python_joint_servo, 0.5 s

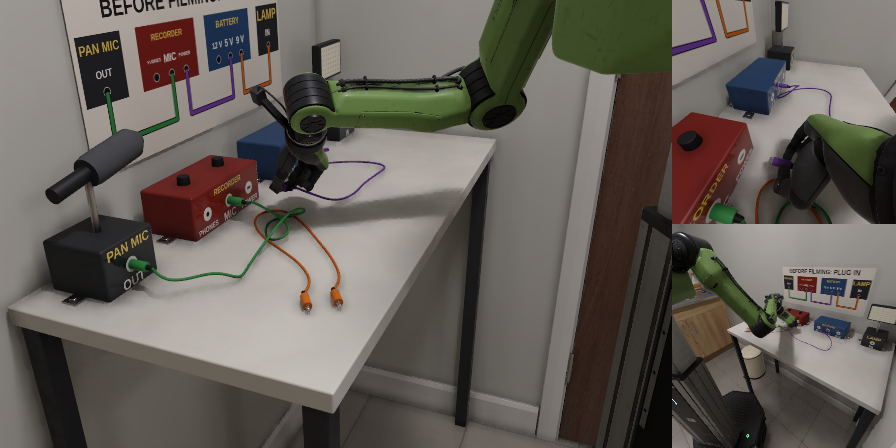R joints -8 37 107 -98 141, 387 -463 33, 47 -13 -87, -55 -82 -17, 0, tips 18 37 106, 18 59 108, 7 45 63, -10 43 57. Torso joints 788. Base. Camera 409 536 419, -10 -91 -41, -99 12 -2
arm.servo_j([-0.135, 0.650, 1.864, -1.717, 2.457])
arm.gripper.move(0.000)
arm.move_thumb(0.018, 0.037, 0.106)
arm.move_index(0.018, 0.059, 0.108)
arm.move_middle(0.007, 0.045, 0.063)
arm.move_ring(-0.010, 0.043, 0.057)
torso.move(0.788)
base.move(0.000, 0.000, 0.000)

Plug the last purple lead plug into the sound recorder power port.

arm.servo_j([-0.132, 0.648, 1.862, -1.716, 2.454])
arm.move_thumb(0.018, 0.040, 0.105)
arm.move_index(0.019, 0.055, 0.106)
base.move(0.000, 0.000, 0.002)
